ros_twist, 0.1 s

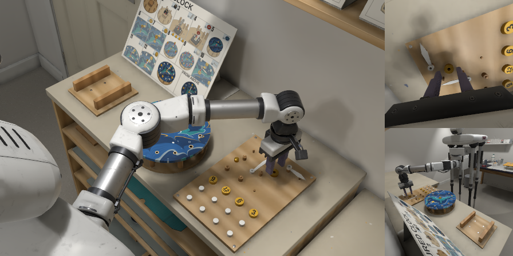R 838 -161 35, 0 0 -100, -95 30 0, 36. Base. Camera 23 -420 1020, 58 39 -72, 57 -82 2

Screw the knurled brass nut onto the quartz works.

twist: {linear: {x: -0.001, y: -0.002, z: -0.035}, angular: {x: 0.03, y: -0.03, z: 0.19}}
gripper: {position: 0.036}
cmd_vel: {linear: {x: 0.000, y: 0.000}, angular: {z: 0.00}}
